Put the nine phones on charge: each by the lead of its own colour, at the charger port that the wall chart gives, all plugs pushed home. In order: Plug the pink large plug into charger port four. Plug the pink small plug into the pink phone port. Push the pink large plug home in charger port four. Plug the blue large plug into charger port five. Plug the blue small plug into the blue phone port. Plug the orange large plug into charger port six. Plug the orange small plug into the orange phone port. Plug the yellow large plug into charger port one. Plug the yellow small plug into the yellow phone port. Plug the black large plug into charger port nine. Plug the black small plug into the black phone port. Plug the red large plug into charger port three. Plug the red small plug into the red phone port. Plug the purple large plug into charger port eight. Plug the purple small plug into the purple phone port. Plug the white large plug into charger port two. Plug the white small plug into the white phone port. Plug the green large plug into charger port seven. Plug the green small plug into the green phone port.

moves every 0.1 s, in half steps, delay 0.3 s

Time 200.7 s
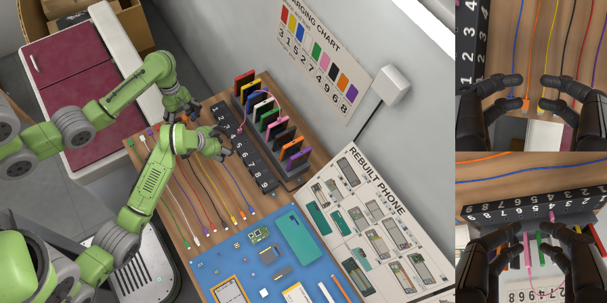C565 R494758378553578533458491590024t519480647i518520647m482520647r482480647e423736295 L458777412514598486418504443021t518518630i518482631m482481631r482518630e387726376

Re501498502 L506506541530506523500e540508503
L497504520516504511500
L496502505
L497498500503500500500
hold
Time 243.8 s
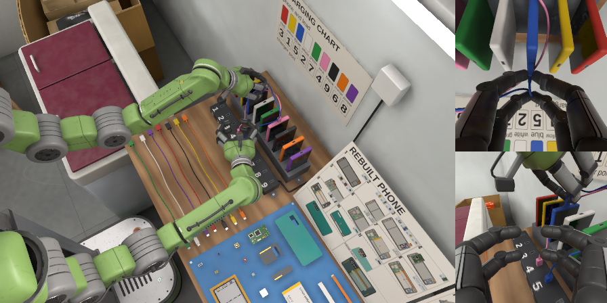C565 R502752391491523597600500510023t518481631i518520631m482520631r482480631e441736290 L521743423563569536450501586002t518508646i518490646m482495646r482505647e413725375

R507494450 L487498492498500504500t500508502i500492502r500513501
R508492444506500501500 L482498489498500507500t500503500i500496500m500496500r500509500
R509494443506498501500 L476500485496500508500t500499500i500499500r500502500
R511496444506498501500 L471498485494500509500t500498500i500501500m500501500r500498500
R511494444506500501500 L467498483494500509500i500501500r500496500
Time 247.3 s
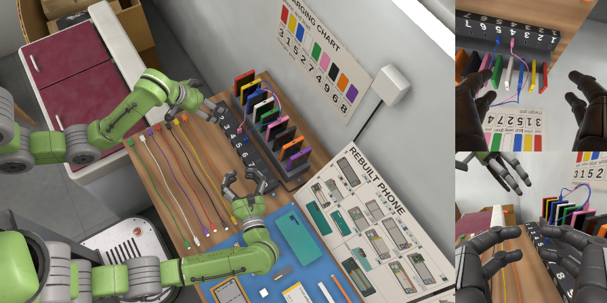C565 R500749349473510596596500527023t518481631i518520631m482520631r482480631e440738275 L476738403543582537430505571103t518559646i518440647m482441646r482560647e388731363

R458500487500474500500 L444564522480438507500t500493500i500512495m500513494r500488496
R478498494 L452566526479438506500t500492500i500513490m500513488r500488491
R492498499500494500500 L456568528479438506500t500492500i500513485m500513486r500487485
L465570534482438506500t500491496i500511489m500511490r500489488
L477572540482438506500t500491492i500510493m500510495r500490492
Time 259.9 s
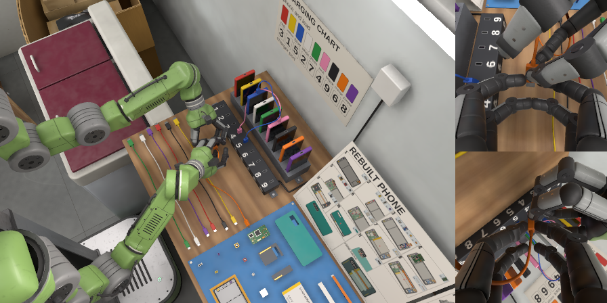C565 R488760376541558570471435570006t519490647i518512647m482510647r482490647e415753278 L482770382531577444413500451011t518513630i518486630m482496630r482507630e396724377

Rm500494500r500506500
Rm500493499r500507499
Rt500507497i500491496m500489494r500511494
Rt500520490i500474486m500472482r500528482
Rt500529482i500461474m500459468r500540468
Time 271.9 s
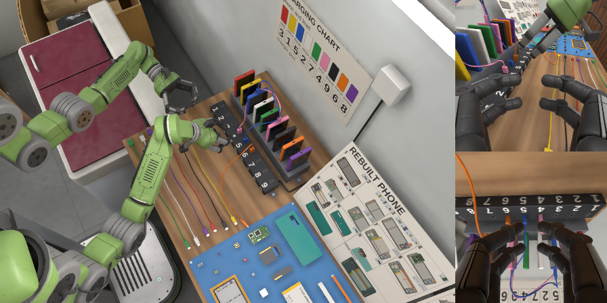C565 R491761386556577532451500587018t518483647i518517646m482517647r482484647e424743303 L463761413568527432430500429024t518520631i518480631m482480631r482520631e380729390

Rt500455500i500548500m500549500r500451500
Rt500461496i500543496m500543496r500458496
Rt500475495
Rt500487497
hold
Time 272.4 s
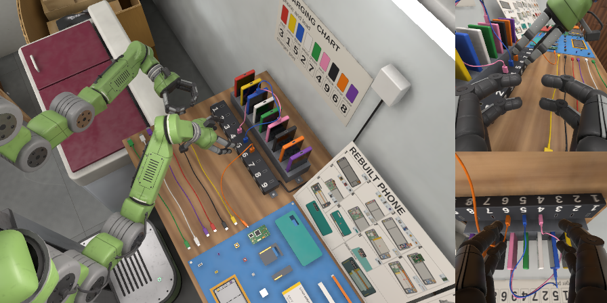C565 R491761387556577532451500587117t518434649i518567649m482568649r482433649e424743303 L463761413568528432430500429024t518520631i518480631m482480631r482520631e380729390

Rm500501499
hold
R501492492500506500500t500509500i500494500m500494500r500505500 L495498494500502500500
R504480479501518502500t500513500i500489500m500489500r500510500 L486498488500508500500
R507466462502534503500i500489500m500489500r500511500 L472498476500518500500
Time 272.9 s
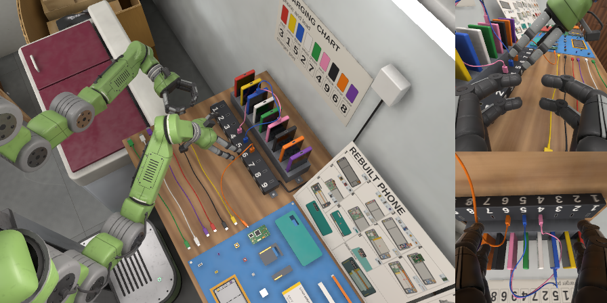C565 R491761387556577532451500587126t518425647i518574647m482574647r482427647e424743303 L463761413568528432430500429024t518520631i518480631m482480631r482520631e380729390

R512452446504552505500t500508499i500490499m500490499r500510499 L457498463502528499500
R518454434503564508500t500506499i500490499m500490499r500510499 L453498461500530500500
R519466428504568509500t500505500i500489500m500489500r500510500 L461498469500524500500
R520482427504570509500t500506500i500488500m500488500r500511500 L477500480500516500500
R520490430503570508500t500507500i500488498m500487498r500512499 L490500487
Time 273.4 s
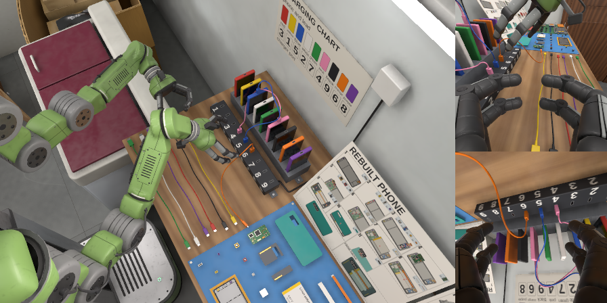C565 R494752376561578513485496599101t518441646i518558647m482558647r482442647e425739306 L455761406556528422419500442024t518520631i518480631m482480631r482520631e380727390

R521494429503570508500t500508500i500488494m500488494r500511496
R521496429503568508500t500508500i500488488m500487488r500512490e532476516 Le502498503
R520504427503568508500t500508499i500487486m500488486r500513485
R521514429503568508500t500508495i500489490m500489490r500511488
R521526429504568509500t500509492i500489495m500490495r500510493
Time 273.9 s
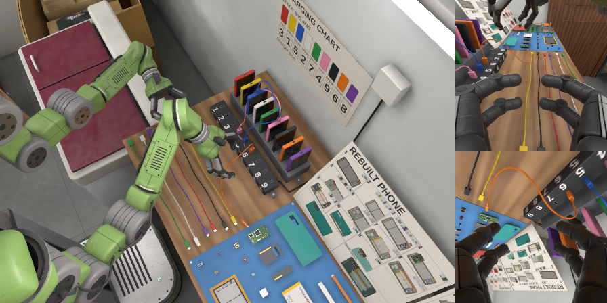C565 R499750356552583480546493588072t518451646i518539641m482538641r482460643e431732309 L452761403551527418415500447024t518520631i518480631m482480631r482520631e381725391

R520532427504568509500t500510488i500490498m500490498r500510497
R520538427503566508500t500512488m500494499r500511499 L499498498
R519548433503562508500t500510492i500495500m500495500r500505500
R517564440505556506500t500507496i500495500m500495500r500505500
R514578449504548505500t500505499
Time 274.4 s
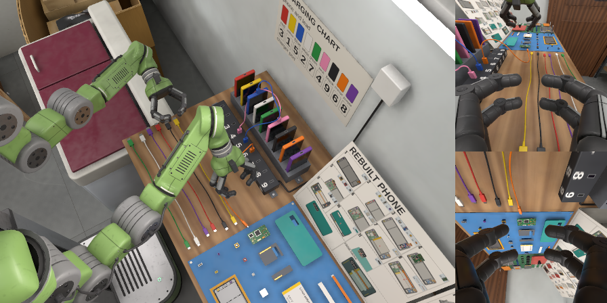C565 R504757337525587458590496544040t518467634i518523631m482523631r482477630e440721307 L452761403551527418415500447024t518520631i518480631m482480631r482520631e381725391

R510578460502536503500t500505500
R507560470502524503500t500507500
R504534482503514500500
R500512493t500501500i500499500m500499500r500501500
Rt500502499i500495498m500495498r500505498
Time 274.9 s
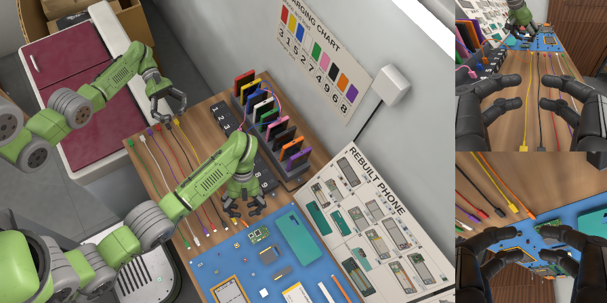C565 R508776325502589454600500506025t518477630i518518631m482518630r482482630e447722303 L452761404551528418415500447024t518520631i518480631m482480631r482520631e381725391

Rt500501500i500501500m500500501r500500501
Rt500502499i500498499m500498499r500503499
R501502494500494500500t500501501i500501501m500501501r500499501
R503506490500486500500t500503499i500495498m500495498r500504498e494510495
R503508488499476498500t500502501i500500501m500500501r500500501e486516491
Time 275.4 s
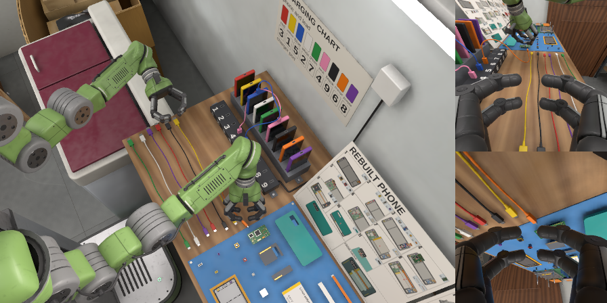C565 R508778324502589454600500503019t518481630i518516630m482516630r482484630e447723303 L452761404551527418415500447024t518520631i518480631m482480631r482520631e381725391

R504510485497468500500t500503499i500497499m500497499r500504499
R505512484497464500500t500506498i500493497m500493497r500508497
R507512482498464497500t500501501i500501501m500501501r500499501
R507512482498464497500
R505512484497464500500m500505502
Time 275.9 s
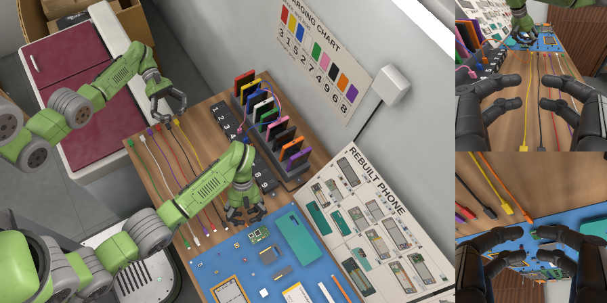C565 R509780322512588455597500526011t518485629i518513629m482513629r482488629e443728300 L452761404551527418415500447024t518520631i518480631m482480631r482520631e381725391

R507514482497464500500t500499500
R507514482496464498500r500499500
R505514484498468497500
R503518488499476498500
R502520493500486500500
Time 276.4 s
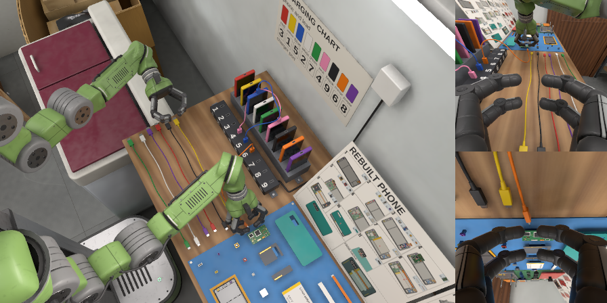C565 R512784318528587459583500556014t518485631i518515631m482515630r482485631e436737293 L452761404551527418415500447024t518520631i518480631m482480631r482520631e381725391

R500524497500494500500
R500520500
R502510503
R506504505
R509502508
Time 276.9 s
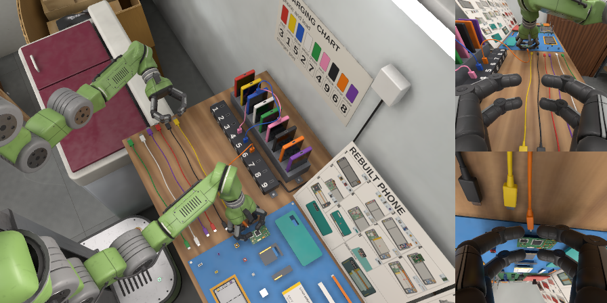C565 R513789316533587462575500566014t518485630i518515631m482515630r482485631e433741291 L452761403551527418415500447024t518520631i518480631m482480631r482520631e381725391

R509500508
R505502504
R502504499
hold
hold
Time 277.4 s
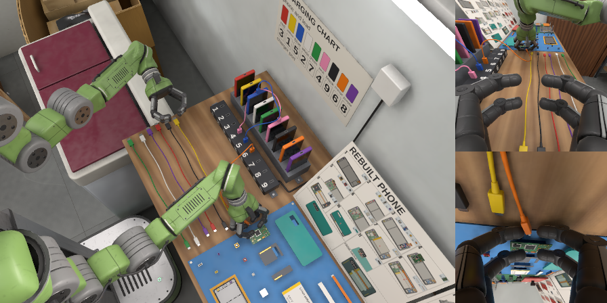C565 R515790318533587462575500566014t518485630i518515631m482515630r482485631e435740292 L452761404551527418415500447024t518520631i518480631m482480631r482520631e381725391

R499500498
Rt500499501
Ri500501500 Lt500502502i500498502m500498502r500502502
Lt500513511i500487511m500487511r500514511
Lt500532517i500467517m500467517r500533517
Lt500544514i500458514m500458514r500542514
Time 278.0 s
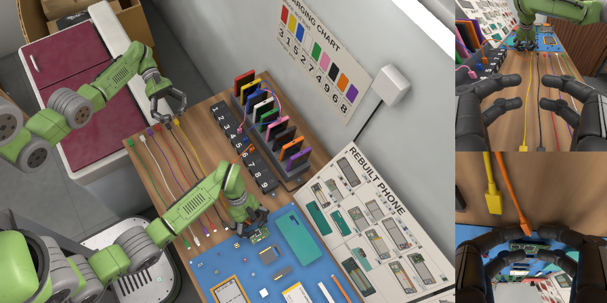C565 R515791318533587462575500566014t518485630i518515630m482515630r482485631e435740292 L452761403551527418415500447024t518520631i518480631m482480631r482520631e381725391

Lt500536506i500463506m500463506r500537506
Lt500525499i500475499m500474499r500526499
Lt500511498i500487498
hold
Rt501499501
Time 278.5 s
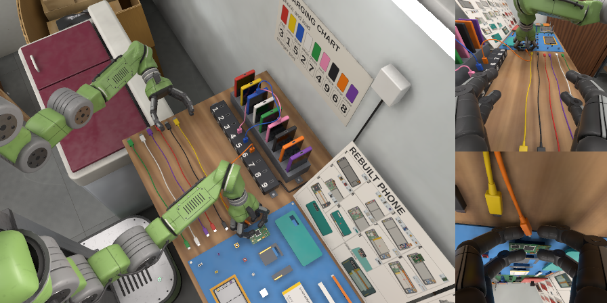C565 R515791318533587462575500566015t518485630i518516630m482515630r482485631e435740292 L452761404551527418415500447115t518566648i518435648m482435648r482565648e381725391

Rt500505500i500495500m500495500r500505500 L501496494504504495500t500492500i500506500m500505500r500494500
L502492489510510487500t500487500i500512500m500511500r500488500
Rm500495500r500505500 L509486486519516476500i500512500m500511500r500488500
Rt500503500i500495500m500495500r500505500 L517480482527522462500t500492499i500511499m500510499r500489499
Rt500498500i500500501m500495500r500505500 L523476480532526453500t500495500i500511500m500510500r500489500
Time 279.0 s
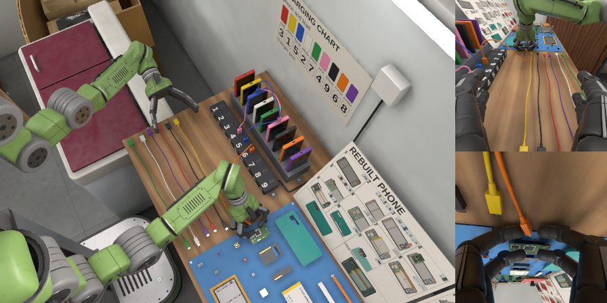C565 R515791318533587462575500566011t519487630i518514630m482514631r482486631e435740292 L452761403550528418414503449123t518569647i518430647m482429647r482570647e381725391

Ri500501500m500495500r500505500 L527476480535526451500t500495500i500512500m500511500r500488500
Rt500500499i500499499m500499499r500501499 L527476480537526449500t500495500i500512500m500512500r500488500
Rt500504499i500495498m500497498r500503498 L527474480537526449500t500494500i500512500m500511500r500488500
Rt500506497i500491496m500494495r500506495 L527474480536526448500t500493500i500512500m500511500r500488500
Rt500505498i500493497m500495497r500505497 L528474481536526448500t500492500i500512500m500512500r500488500
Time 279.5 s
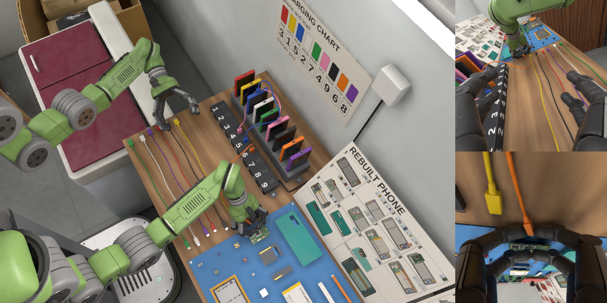C565 R515791318533587462575500566008t518488630i518511630m482507631r482493631e435740292 L458755398543534416417552479089t518555647i518451647m482448647r482550647e385726389

R499494498t500502499i500496498m500497498r500503498 L527474480535526451500t500491500i500512500m500512500r500488500
R499486498m500498499 L526474478535526451500t500491500i500512500m500512500r500488500
R499474498 L522476476536528448500t500491500i500512500m500512500r500488500
R498460501501500502500 L516476475536530448500t500489500i500512500m500512500r500488500
R497450512509500508500 L514474475534532449500t500488500i500505500m500511500r500495500
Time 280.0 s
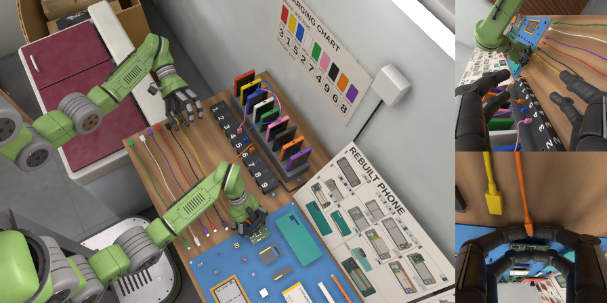C565 R515790318533587462575500566004t518489630i518510630m482506629r482494629e435740292 L465750394540542419446583516062t518545647i518466647m482464647r482534647e388728387

R494450532520500517500 L514474472533534447500t500488500i500505500m500506500r500495500
R492454549529500525500t500503499i500495498m500496499 L514474472533536447500t500488500m500504500r500497500
R490454560534500532500t500504498i500494497m500495498r500504498 L513474470535536446500t500498499i500505499m500505499r500495499e512512493
R488456567539500535500t500505498i500493497r500505497 L510476470532536446500t500495498i500510497m500511497r500489497e511514492
R488454567541500537500i500492496m500494496r500506496 L509476468529536445500t500496500i500501500m500501500r500499500e510512493
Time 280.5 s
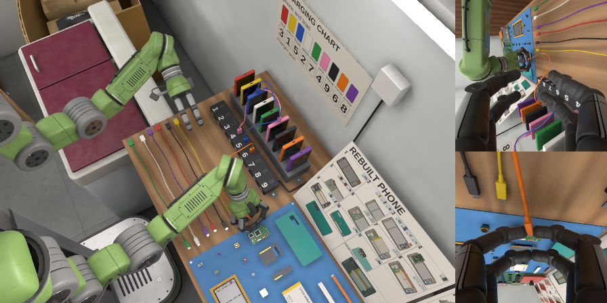C565 R514778325523594474575499566004t518489630i518510630m482506629r482494629e439733294 L470743386538549422506583555031t518526647i518479647m482478647r482522647e391730385

R486454568541500537500t500505497m500493496r500507496 L510474470529536445500t500495499i500503499m500503499r500497499e511510492
R485456566542500536500t500506497i500491495r500508496 L514476472529534445500t500501501i500495501m500495501r500505501e512512493
R481456564543500537500i500490495m500492496 L520476473528532444500t500501500i500498500m500498500r500502500
R479456561542500539500 L521478472526530445500t500499501i500497501m500496501r500504501
R476458558541502537500 L527482472524524449500m500498501r500502501
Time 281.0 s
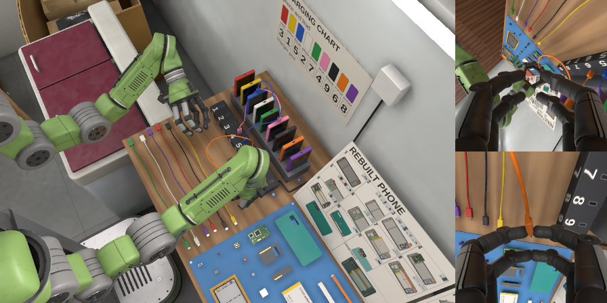C565 R510768343495600505575500567003t518490630i518509630m482506629r482494629e451720297 L473737380538552424556553564020t518520646i518484645m482484646r482516645e394733383

R473460558541502534500 L535488473522516456500
R475464549536500531500 L548496487517500467500
R481472537528500524500 L564504505510478483500
R487482522518500514500 L558508514504472492500
R494492509508500507500t500504498i500493496m500495497r500505497 L530506510
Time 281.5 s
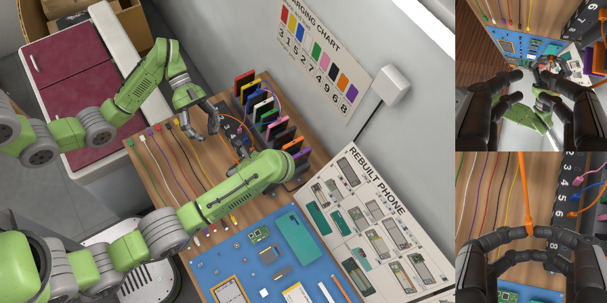C565 R503756361463583542575500566003t518490630i518509631m482506630r482494630e458711298 L484733373547551428583504556023t518520647i518481646m482480647r482520647e397737381

Rt500502499i500495498m500497499r500503499
hold
hold
hold
L498506491498494494500
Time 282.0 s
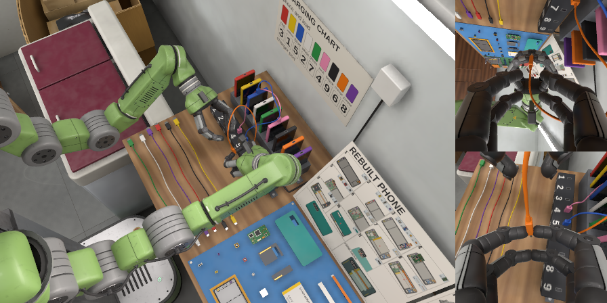C565 R502754365457577548575500566004t518490630i518509631m482506630r482494630e460710298 L492734375557550435576500565023t518519647i518481646m482480647r482520647e398739380

L502516483495492486500
L510522473495492486500
L519522468496494488500
L520518470
L519514476
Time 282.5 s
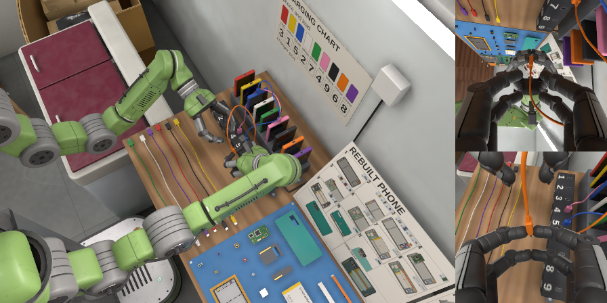C565 R502754365457577548575500566004t518490630i518509631m482506630r482494630e460710298 L493737373562545436573497569023t518519647i518481646m482480647r482520647e394743376

L517510482
L512506489
L504502492
Ri500495497m500497498r500504498 L499500496
Rt500504498i500494496m500496497r500505497 Li500499501
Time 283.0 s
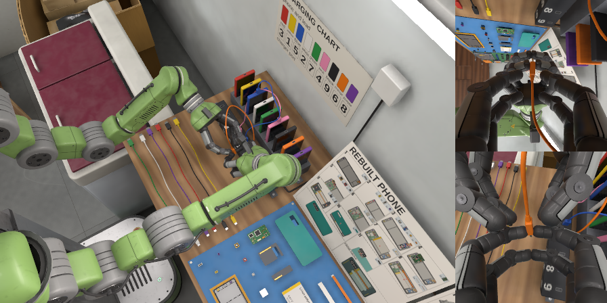C565 R502754364457577548575500566004t518490630i518509631m482506630r482494630e460710298 L498741367565542437571495570023t518519647i518481646m482480647r482520647e394745374

Ri500493496m500495497r500506497 Li500498501
R496498501t500505497i500491495m500493496r500507496 Lt500497500i500501501m500503500r500497500
Rt500506497i500490494r500508495 Lt500495500i500503501m500506500r500495500
Rm500492495 Lt500495500r500495500
Lt500495500i500504501m500506500r500495500
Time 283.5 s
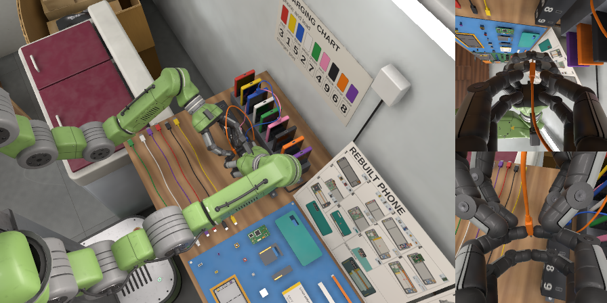C565 R502754364457577548575500567003t518490630i518509631m482506630r482494630e460710298 L498741366565542437571495570022t518519647i518481646m482480647r482520647e394745373

Lt500495500i500505500m500506500r500495500
Lt500495500i500505500m500506500r500495500
Lt500499500i500506500m500506500r500495500
Lm500506500r500495500
Li500507500m500506500r500495500
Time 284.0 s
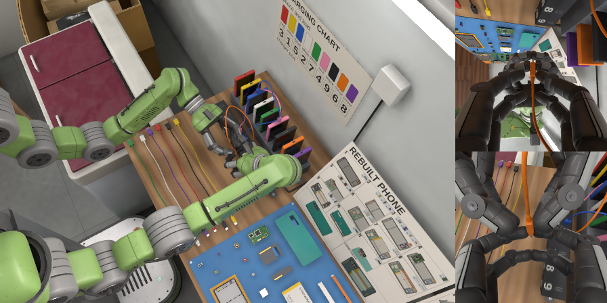C565 R502754364457577548575500567003t518491630i518509631m482506630r482494630e460710298 L498741366565542437571495570012t518512647i518484647m482489647r482512647e394745373

Lt500500499i500507499m500506499r500495500
Li500508499m500506500r500494500
Li500508498m500506499r500493499
Li500508499r500492499
Li500508499
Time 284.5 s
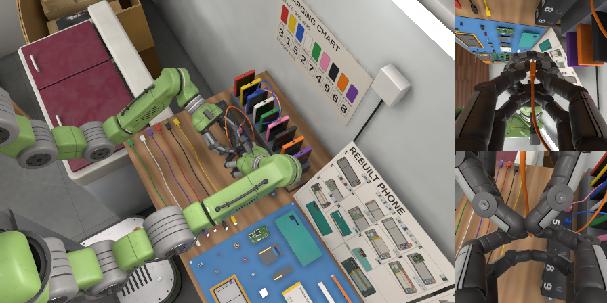C565 R502754364457577548575500567003t518491630i518510631m482506630r482494630e460710298 L498741366565542437571495570011t518513647i518486648m482495648r482508648e394745373

Li500508499
Li500507499
Lt500493498i500511495m500515493r500484493
Lt500481491i500527483m500532480r500468480
Lt500471483i500540470m500544465r500455465
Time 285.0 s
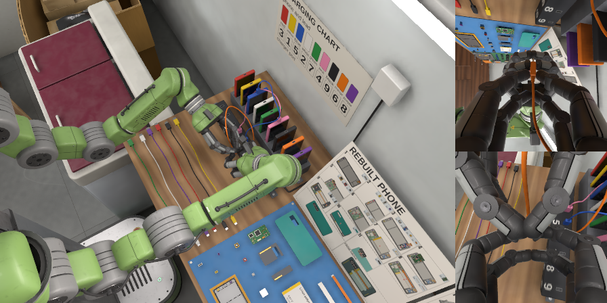C565 R502754364457577548575500566003t518491630i518510631m482506630r482494630e460710298 L498741366565542437571495570006t518513647i518492648m482494649r482506649e394745373

Lt500469481i500542467m500547461r500453461
hold
Lt500471482r500454462
hold
hold
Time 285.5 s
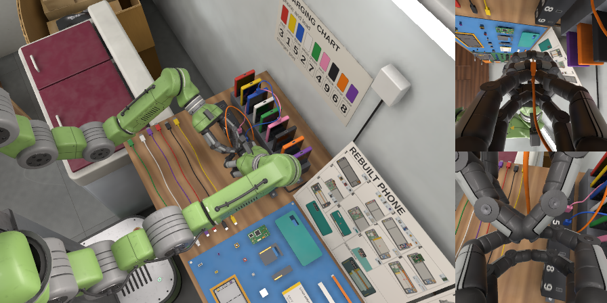C565 R502754364457577548575500566003t518491630i518510631m482506630r482494630e460710298 L499741366565542437571495570001t518511646i518494646m482495648r482504648e394745373

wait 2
Rt500502499i500494497m500496498r500504498
Rt500500499i500499500m500499500r500501500
Rt500499500i500501500m500501500r500499500
Rt500498500i500502500m500502500r500498500
Ri500502499m500502499r500498499
Rt500497499i500503499m500503499r500497499
